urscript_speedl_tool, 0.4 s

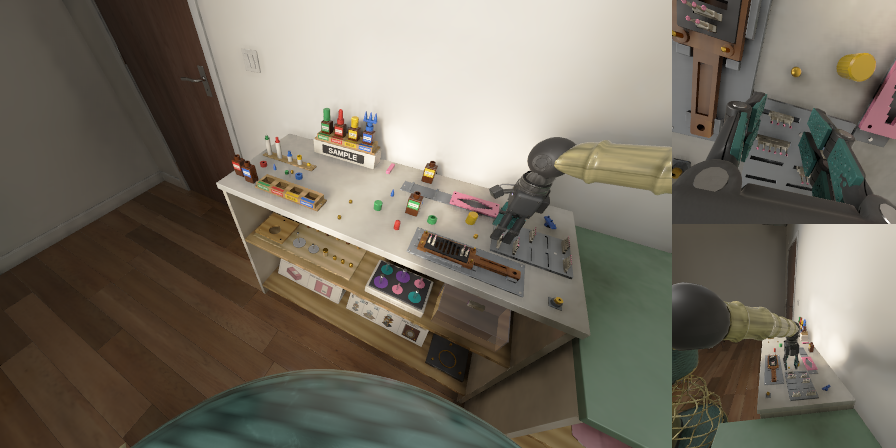R 477 529 502, 0 100 1, 49 -1 87, 50. Base. Head 10 45. Camera 593, 0 71 70, 100 0 0

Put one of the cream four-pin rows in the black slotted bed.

speedl(in_tool([0.001, -0.003, 0.039, 0.00, 0.00, 0.02]), a=5)
rq_move(142)
set_base([0.000, 0.000, 0.000])
set_head([0.00, 0.00])
